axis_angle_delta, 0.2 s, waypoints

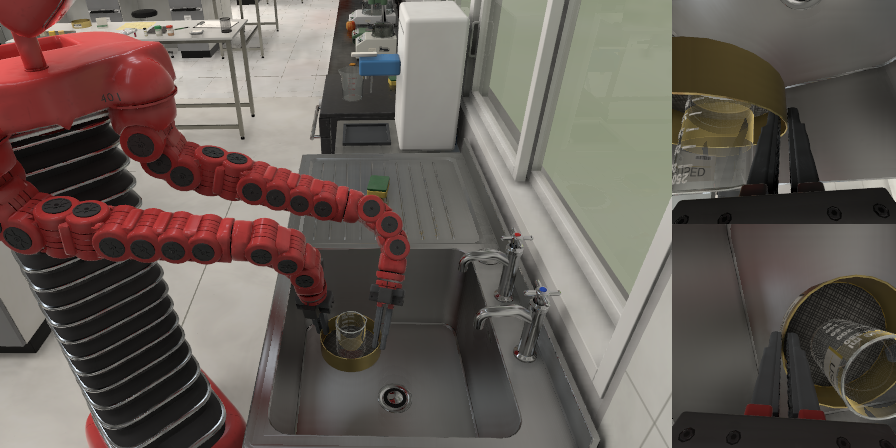R 520 319 840, -4 19 -98, 86 51 6, 6. L 645 389 831, 34 -58 -74, 86 50 0, 7. Camera 1174 -209 1732, -61 55 -57, 68 73 -3

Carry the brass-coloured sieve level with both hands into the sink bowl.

right position: 0.2 0.2 -2.8; rotation: 0.19 -0.96 0.23 0.7; gripper: 0.0
left position: 0.0 0.0 -2.9; rotation: 0.79 0.52 0.33 0.4; gripper: 0.0
